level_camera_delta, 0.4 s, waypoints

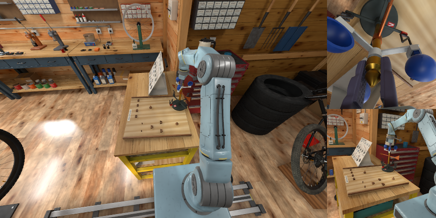R 132 464 665, 0 100 0, -45 1 -89, 20. Base. Camera 709, 0 74 67, 100 0 0

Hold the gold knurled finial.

R494500506500602500481 B500499500
